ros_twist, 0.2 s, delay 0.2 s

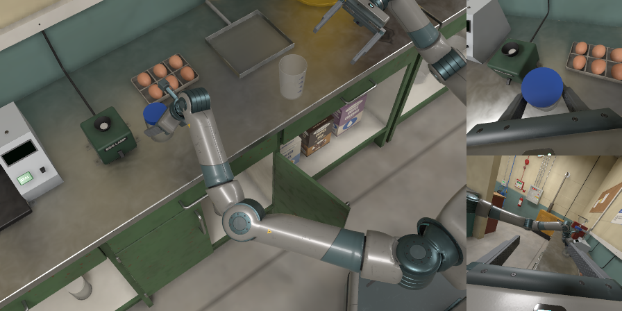R 645 8 947, -21 97 -11, 92 24 30, 128. L 860 521 760, 58 30 -76, 46 -89 0, 75. Camera -40 767 1992, 46 -25 -85, -57 -82 -6

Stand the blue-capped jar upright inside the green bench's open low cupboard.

right_twist: {linear: {x: -0.114, y: 0.008, z: -0.033}, angular: {x: -0.35, y: 0.01, z: -0.04}}
right_gripper: {position: 0.128}
left_twist: {linear: {x: -0.201, y: -0.107, z: -0.001}, angular: {x: 0.01, y: -0.01, z: -0.49}}
left_gripper: {position: 0.070}
